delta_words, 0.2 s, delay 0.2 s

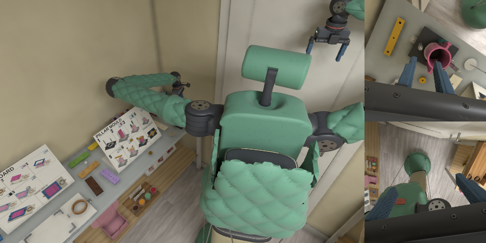R 569 507 900, 0 100 0, 98 0 -21, 110. L -55 1114 1398, 19 98 -7, -34 0 -94, 32. Base. Camera 1289, -3 69 72, 100 4 0

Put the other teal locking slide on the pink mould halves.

R up 1 near 1 tipaway 0 L left 31 down 2 away 64 ccw 17 B500500500
